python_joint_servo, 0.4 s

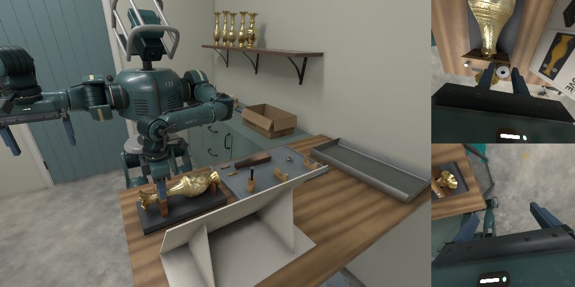R joints 117 75 -87 114 -70 114 -137, 349 -350 1117, 0 0 -100, 0 -100 0, 110. L joints 90 -5 -86 65 88 -94 157, 478 -92 961, 0 0 -100, 100 -6 0, 37. Torso joints 377. Base. Camera 978 -179 1379, -78 42 -46, 47 88 2
right.servo_j([2.050, 1.308, -1.519, 1.989, -1.228, 1.982, -2.385])
right.gripper.move(0.110)
left.servo_j([1.564, -0.087, -1.503, 1.134, 1.538, -1.632, 2.732])
left.gripper.move(0.037)
torso.move(0.377)
base.move(0.000, 0.000, 0.000)

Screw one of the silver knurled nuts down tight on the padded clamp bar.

left.servo_j([1.565, -0.087, -1.502, 1.134, 1.538, -1.633, 2.734])
left.gripper.move(0.000)
